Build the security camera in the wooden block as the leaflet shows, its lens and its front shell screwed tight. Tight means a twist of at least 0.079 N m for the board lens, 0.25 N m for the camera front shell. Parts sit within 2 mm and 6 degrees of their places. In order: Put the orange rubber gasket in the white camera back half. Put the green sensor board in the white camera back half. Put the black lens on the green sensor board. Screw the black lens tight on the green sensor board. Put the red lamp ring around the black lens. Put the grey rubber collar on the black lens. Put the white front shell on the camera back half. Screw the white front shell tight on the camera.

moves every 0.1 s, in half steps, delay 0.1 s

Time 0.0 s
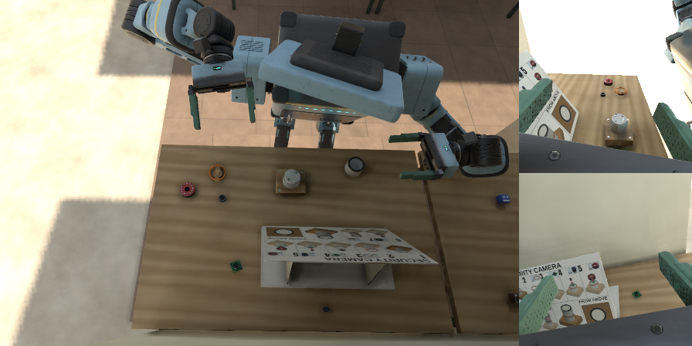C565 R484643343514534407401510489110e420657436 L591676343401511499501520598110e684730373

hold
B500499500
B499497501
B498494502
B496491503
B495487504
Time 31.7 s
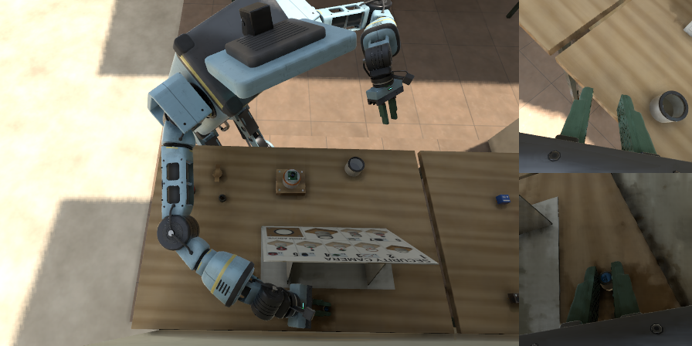C565 R558750255586551493492500400014e446717302 L616719400538574444417500444028e610698504

R439466508e432474496
R422472510
R415474512
R414474512502496499500
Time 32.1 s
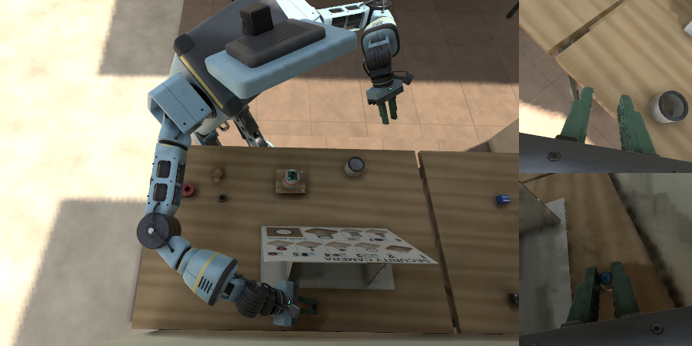C565 R544743256586551492492499400014e429711302 L616719400538574444417500444028e610698504

R410476514502494499500
R405476517501492502500
R399476520500490500500
R397476524500488500500
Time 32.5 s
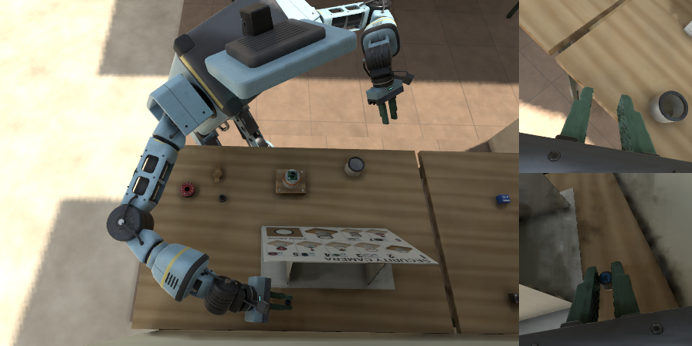C565 R523738259586551496496500400014e411706307 L616719400538574444417500444028e610698504

R397478528500486500500
R404476541501484502500
R413474558501482502500
R432476580500478500500
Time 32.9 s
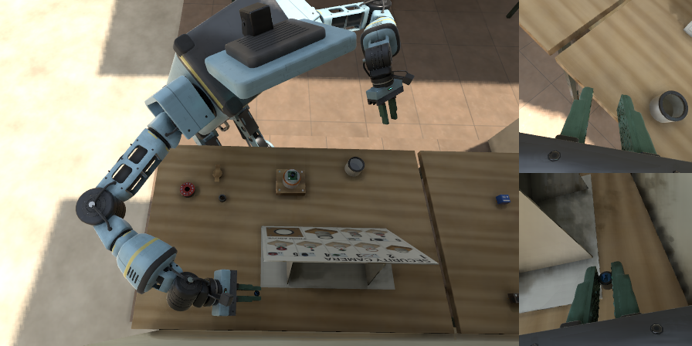C565 R502733267585552505505500400014e394694316 L616719400538574444417500444028e610698504

R451478599500470500500
R472480608502466499500
R490484612502468499500
R505486615500468500500
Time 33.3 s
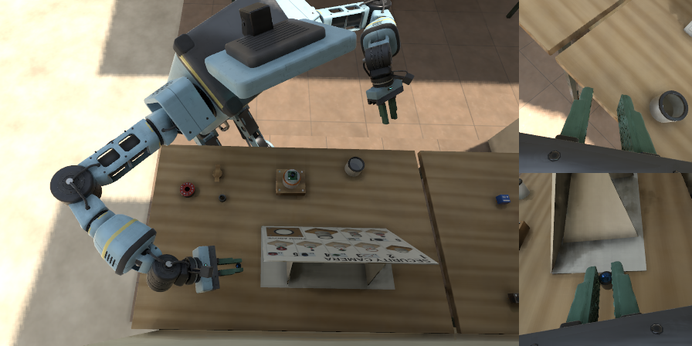C565 R492728288583552522526500403014e387684324 L616719400538574444417500444028e610698504

R519486615500470500500e493496508
R531486608502472499500
R542488603502478499500
R552490597500482500500
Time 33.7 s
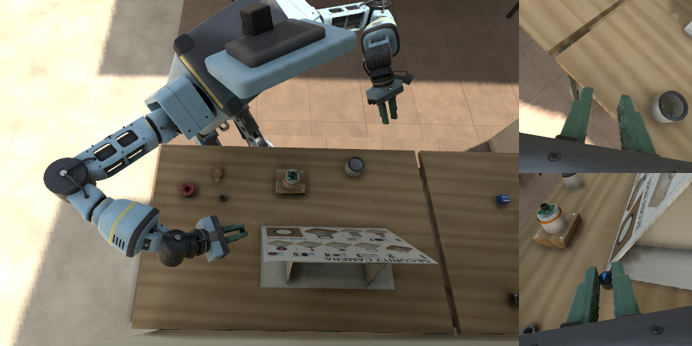C565 R497725312576551539545500411014e386684324 L616719400538574444417500444028e610698504

R563492591500484500500
R571492585502486499500
R575494580502488499500
R577492579500488500500e578570447
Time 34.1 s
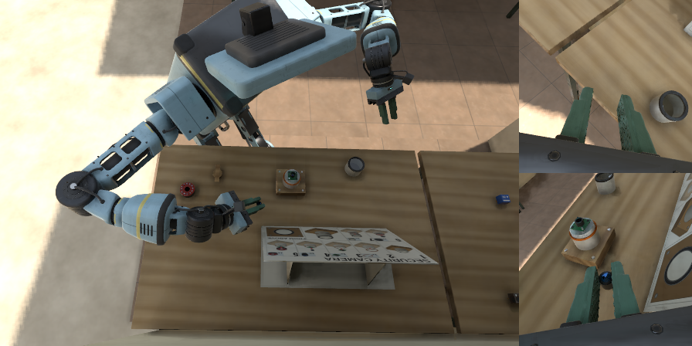C565 R511723332571551548555501417014e396695315 L616719400538574444417500444028e610698504

R577492579500488500500e591566449
R577494579499490498500
R576498577502490499500
R563508562502492499500
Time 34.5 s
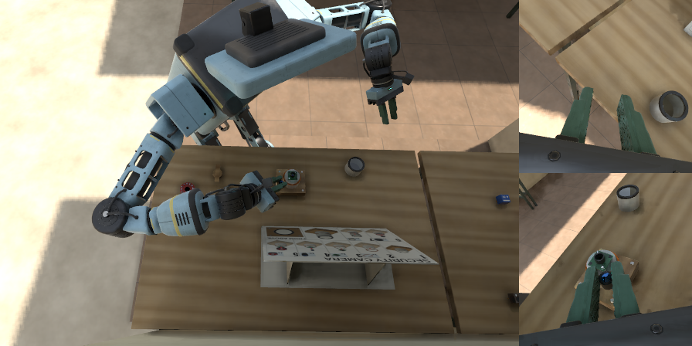C565 R527722349567551554562500422014e418709305 L616719400538574444417500444028e610698504

R541528537
R518530517
R506516506500500500500
hold
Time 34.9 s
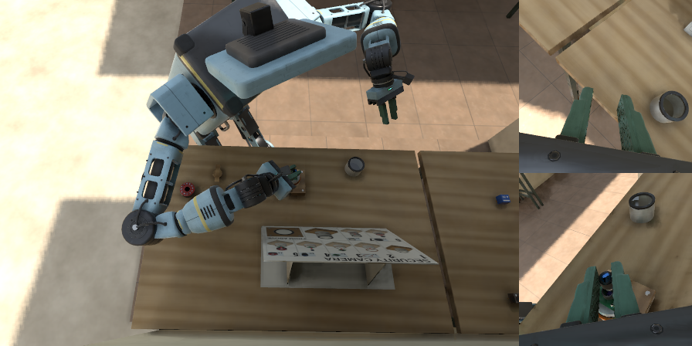C565 R535726357566551556564501424014e426714304 L616719400538574444417500444028e610698504

hold
R497502499
R496504502
R494504506
